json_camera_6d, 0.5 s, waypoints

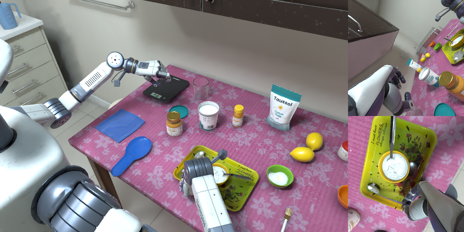R 41 206 946, -42 -15 89, 40 85 33, 0, tips 14 42 122, 19 54 124, 5 53 123, -10 40 66, -21 39 60. L -36 -139 1113, 66 48 59, -73 20 66, 14, tips 17 -26 107, 17 -68 107, 6 -43 74, -10 -40 66, -21 -39 60. Base. Camera 837, -7 -74 -67
{"right": {"position": [0.041, 0.206, 0.946], "rotation": [0.816, -0.495, 0.298, 0.398, 0.855, 0.333], "gripper": 0.000, "thumb": [0.014, 0.042, 0.122], "index": [0.019, 0.054, 0.124], "middle": [0.005, 0.053, 0.123], "ring": [-0.010, 0.040, 0.066], "little": [-0.021, 0.039, 0.060]}, "left": {"position": [-0.036, -0.139, 1.113], "rotation": [-0.196, 0.857, -0.476, -0.729, 0.197, 0.655], "gripper": 0.014, "thumb": [0.017, -0.026, 0.107], "index": [0.017, -0.068, 0.107], "middle": [0.006, -0.043, 0.074], "ring": [-0.010, -0.040, 0.066], "little": [-0.021, -0.039, 0.060]}, "base": [0.000, 0.000, 0.000]}

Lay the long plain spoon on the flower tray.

{"right": {"position": [0.040, 0.209, 0.947], "rotation": [0.788, -0.549, 0.279, 0.470, 0.829, 0.304], "gripper": 0.000, "thumb": [0.015, 0.056, 0.116], "index": [0.019, 0.044, 0.119], "middle": [0.004, 0.051, 0.122], "ring": [-0.010, 0.040, 0.067], "little": [-0.021, 0.039, 0.059]}, "left": {"position": [-0.036, -0.139, 1.113], "rotation": [-0.196, 0.857, -0.476, -0.729, 0.197, 0.656], "gripper": 0.014, "thumb": [0.018, -0.026, 0.107], "index": [0.017, -0.068, 0.108], "middle": [0.006, -0.043, 0.075], "ring": [-0.010, -0.040, 0.066], "little": [-0.021, -0.039, 0.059]}, "base": [0.000, 0.000, 0.000]}
